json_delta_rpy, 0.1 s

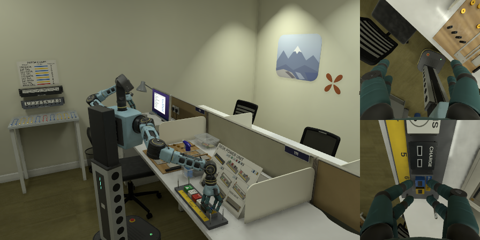R 61 -760 815, -11 -15 -98, 94 -34 -5, 26, tips 18 -21 131, 19 21 131, -19 21 131, -19 -21 131. L 309 321 1127, 0 1 -100, 34 -94 -1, 112, tips 19 66 131, 19 -66 131, -19 -66 131, -19 66 131. Base. Camera -924 -1514 1672, 68 68 -28, 70 -71 -2

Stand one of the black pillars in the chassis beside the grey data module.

{"right": {"position": {"x": 0.0, "y": 0.2, "z": 10.3}}}
